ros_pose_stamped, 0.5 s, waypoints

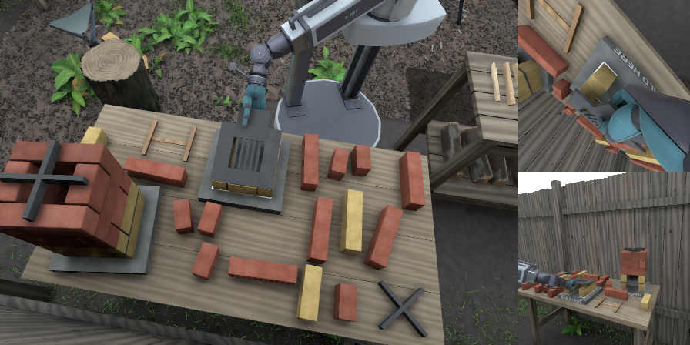R 375 -551 160, 94 -30 16, 13 -11 -99, 9, tips 17 49 118, 20 74 124, 4 74 125, -12 70 121, -27 63 108. Base. Camera 948 -651 990, -42 12 -90, 19 98 4
pose: {position: {x: 0.3746, y: -0.5513, z: 0.1604}, orientation: {x: -0.400, y: 0.511, z: -0.628, w: 0.429}}
gripper: {position: 0.0094}
thumb: {thumb_x: 0.0171, thumb_y: 0.0493, thumb_z: 0.1175}
index: {index_x: 0.0201, index_y: 0.0739, index_z: 0.1238}
middle: {middle_x: 0.0038, middle_y: 0.0736, middle_z: 0.1250}
ring: {ring_x: -0.0123, ring_y: 0.0704, ring_z: 0.1209}
little: {little_x: -0.0271, little_y: 0.0629, little_z: 0.1081}
base: {forward: 0.0000, left: 0.0000, turn_left: 0.000}

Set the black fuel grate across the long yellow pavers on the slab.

pose: {position: {x: 0.3694, y: -0.5489, z: 0.1170}, orientation: {x: -0.397, y: 0.509, z: -0.630, w: 0.432}}
gripper: {position: 0.0330}
thumb: {thumb_x: 0.0150, thumb_y: 0.0281, thumb_z: 0.1217}
index: {index_x: 0.0210, index_y: 0.0763, index_z: 0.1227}
middle: {middle_x: 0.0038, middle_y: 0.0784, middle_z: 0.1229}
ring: {ring_x: -0.0124, ring_y: 0.0767, ring_z: 0.1194}
little: {little_x: -0.0286, little_y: 0.0756, little_z: 0.1072}
base: {forward: 0.0001, left: 0.0000, turn_left: 0.000}
